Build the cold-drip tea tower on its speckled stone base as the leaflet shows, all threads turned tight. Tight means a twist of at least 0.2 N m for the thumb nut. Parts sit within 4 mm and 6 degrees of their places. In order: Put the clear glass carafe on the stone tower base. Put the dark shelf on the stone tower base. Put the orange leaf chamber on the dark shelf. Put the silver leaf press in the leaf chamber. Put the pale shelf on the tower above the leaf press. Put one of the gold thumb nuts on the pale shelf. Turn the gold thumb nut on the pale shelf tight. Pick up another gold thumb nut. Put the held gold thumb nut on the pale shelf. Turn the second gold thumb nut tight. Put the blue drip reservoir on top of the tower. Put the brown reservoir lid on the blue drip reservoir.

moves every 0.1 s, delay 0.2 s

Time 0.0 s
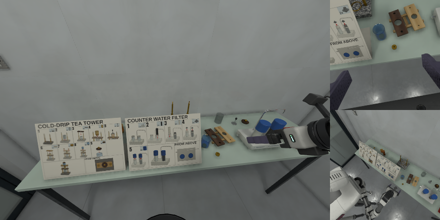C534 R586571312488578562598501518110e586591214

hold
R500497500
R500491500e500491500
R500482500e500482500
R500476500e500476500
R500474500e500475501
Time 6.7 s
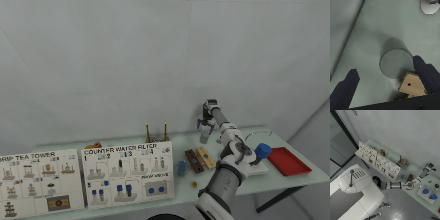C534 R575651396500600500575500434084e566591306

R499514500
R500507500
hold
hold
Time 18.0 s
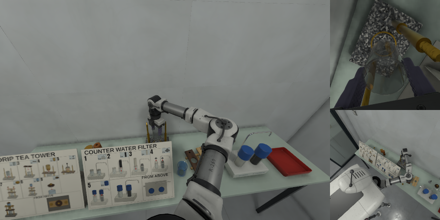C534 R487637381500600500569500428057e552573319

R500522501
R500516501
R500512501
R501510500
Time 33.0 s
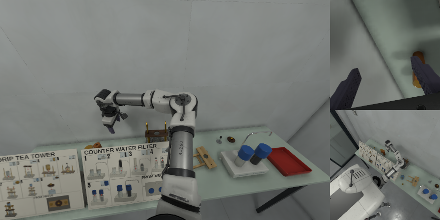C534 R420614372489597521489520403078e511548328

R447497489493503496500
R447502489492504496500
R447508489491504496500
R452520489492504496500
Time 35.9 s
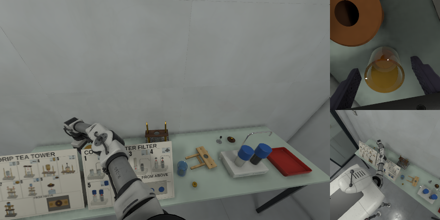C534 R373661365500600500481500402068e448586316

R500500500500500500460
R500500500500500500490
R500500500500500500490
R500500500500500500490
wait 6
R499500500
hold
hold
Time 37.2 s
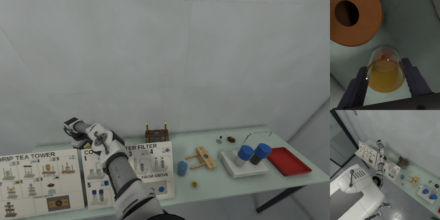C534 R373661365500600500481500402051e447586316

hold
R500487500
R500472500
R500458501
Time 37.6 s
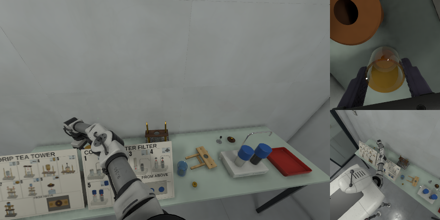C534 R373660364500600500481500402051e448585317

R501451500
R502447500
R504447500
R509448501
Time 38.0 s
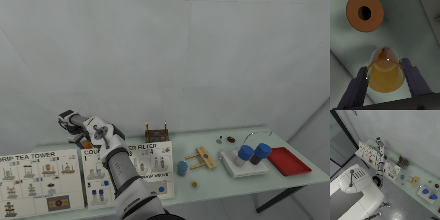C534 R373642365500600500481500402051e451574318

R515449503
R524453504
R531458505
R539465507
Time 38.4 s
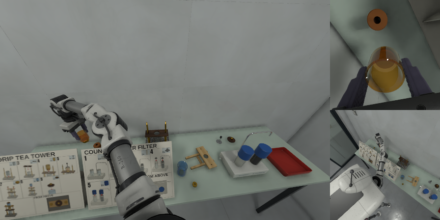C534 R378620365500600500481500402051e458561321

R544471507499499500500
R548478508
R550482508499499500500
R551485508499499500500
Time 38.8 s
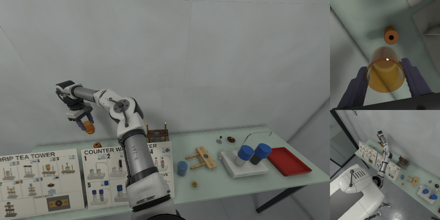C534 R395606368500600500482500402051e477551326

R551486508
R551487508500499499500
R551487508500498499500
R552487508e543495497
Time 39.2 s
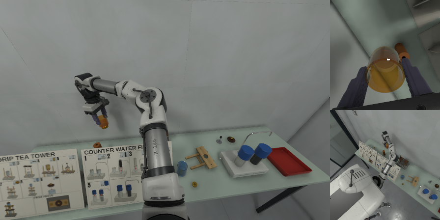C534 R417599371499600500483500401051e498544327

R552487509499499500500e543502498
R551487509499499500500e540501495
R551487508499499500500
R551487508
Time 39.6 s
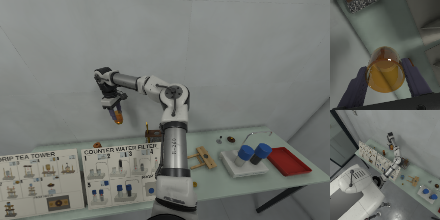C534 R439594375500600500485500401051e516543325

R551488508500499500500
R552493508
R552500508499499499500
R548512508499498499500
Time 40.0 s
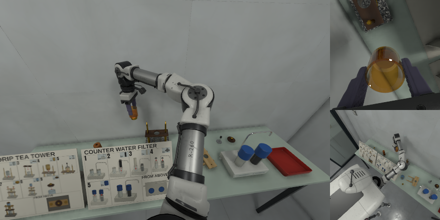C534 R461588378500600500487500401051e531541320

R542525507
R532538505
R521546503
R510548501
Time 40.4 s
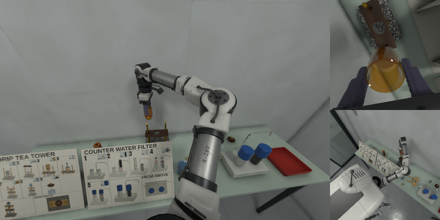C534 R480596381500600499489499401051e543545316

R504544501
R501533500
R500522500e504514503
R500510500
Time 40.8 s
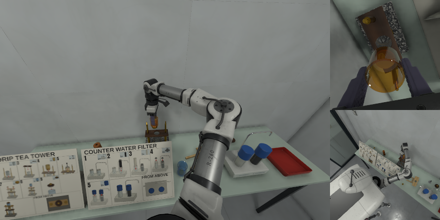C534 R485615382501600499489499401051e547553318

R499503500
hold
hold
R505505499501500500500
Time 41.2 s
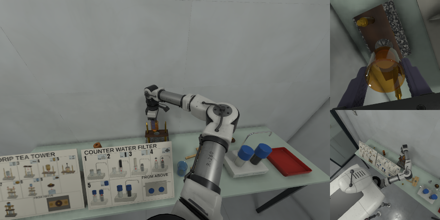C534 R484620382501600499489499401051e547556318

R509510498
R508511498
R504510498
R501511499
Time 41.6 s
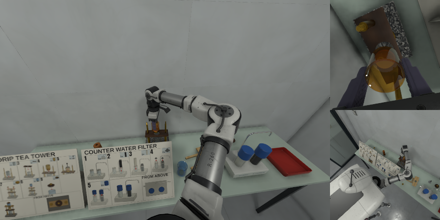C534 R487622382501600500489500401051e549557317

R500511500
R500510500
R500509500
hold
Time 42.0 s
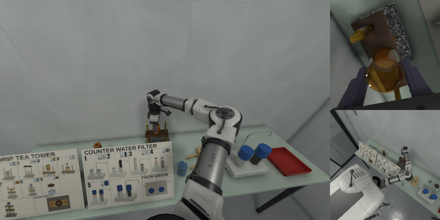C534 R487627381501600500489500401051e550559318

hold
hold
R500501500500500500511
hold
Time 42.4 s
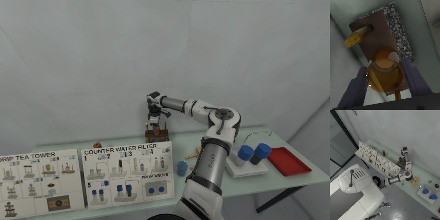C534 R487629381501600500489500401051e550560318

hold
hold
hold
hold
hold
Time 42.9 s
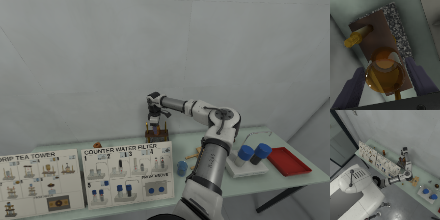C534 R487629381501600500489500401062e550560318

hold
R501486500
R504471501
R514461501
R526460502501498499482
R540470503501491497500
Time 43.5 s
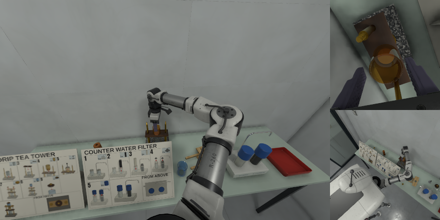C534 R490619382501600500489500401062e551555316

R550485503502483495500
R555500504503481494500
R556508504503483494500
R555513504502484495500
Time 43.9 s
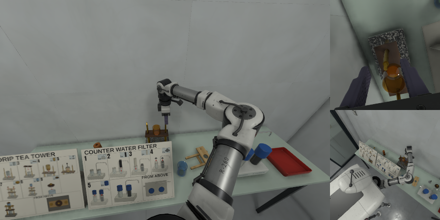C534 R510611383506600504509504400044e559551308

R555515504502485495500
R555516504502486495500
R554515504502486495500
R554515504502485495500
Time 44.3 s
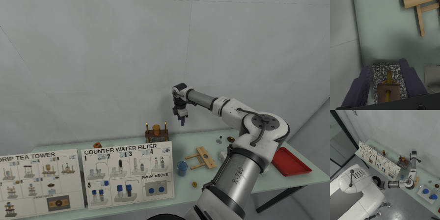C534 R533617385512599510531505405044e568554299

R554515504503485495500
R554516504503486495500
R554516504502486495500
R554515505502485495500
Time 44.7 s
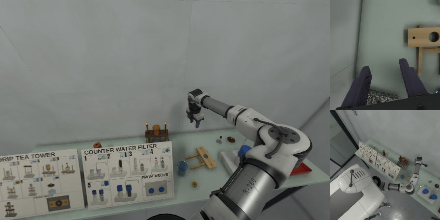C534 R557624386516597516551506414044e575558292

R553515505503485496500
R553516504503485495500
R553517504503485495500
R552518505503483494500
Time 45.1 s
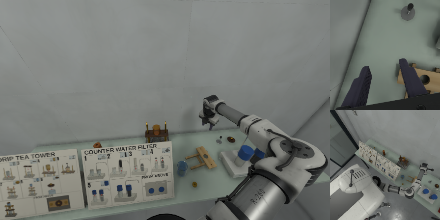C534 R580631388519595523569504428044e580564286

R550521505503482494500
R545525503502486496500
R537528502501492498500
R523526502501497499500
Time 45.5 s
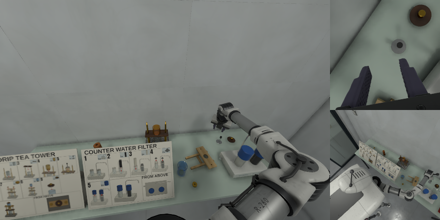C534 R601640390519593531584501446044e583573283

R510521502
R502511501
hold
hold
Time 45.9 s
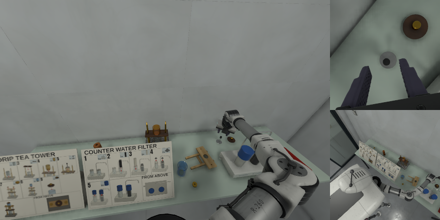C534 R608648390519593532586500449044e583579284

hold
R501508502
R502516504
R502522505
R503521504500500499500
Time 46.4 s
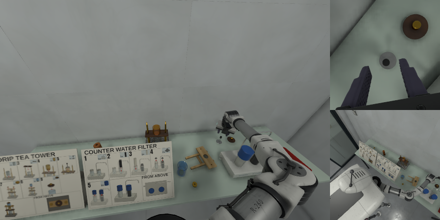C534 R608650391519593532586500448044e582581285

R502517504
R502512503
R501506501
hold
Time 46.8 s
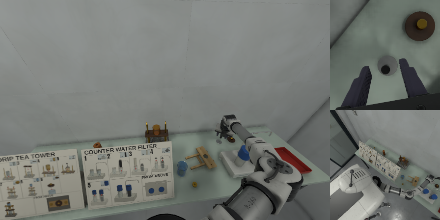C534 R609658393520593532586500448044e581585288

hold
R500500500500500500460
R500500500500500500460
R500500500500500500460
hold
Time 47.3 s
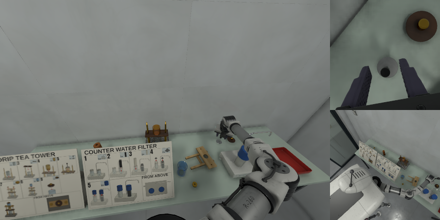C534 R609659393520593532586500448044e581585288

R500500500500500500470
hold
hold
hold
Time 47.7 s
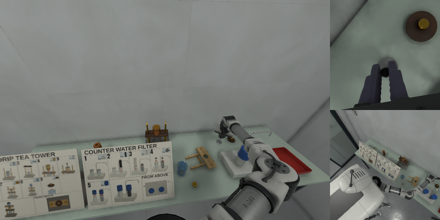C534 R609659393520593532586500448013e581585288

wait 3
R496488500
R490476500
R480466498500499500500
R470464497500498500500
R462466497499496501500
